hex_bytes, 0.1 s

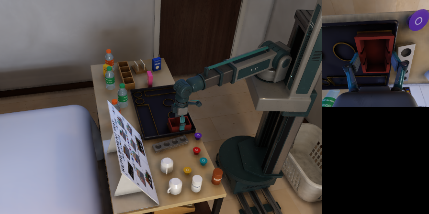R 141 1182 1238, 0 100 0, 24 0 -97, 75. Base. Camera 1225, 2 66 75, 100 -4 0

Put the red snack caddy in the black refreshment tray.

80080080080080080051B800800800
